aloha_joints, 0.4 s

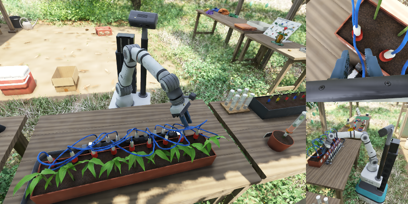R joints -33 20 75 17 54 -32, 583 406 162, 30 49 -82, 85 -52 0, 28. Torso joints 186. Base. Camera 1111 208 726, -77 3 -64, -2 100 6
[-0.579, 0.348, 1.309, 0.303, 0.942, -0.554, 0.25, 0.186, 0.000, 0.000, 0.000]

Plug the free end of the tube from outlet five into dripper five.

[-0.585, 0.360, 1.311, 0.303, 0.926, -0.552, 0.25, 0.186, 0.000, 0.000, 0.000]
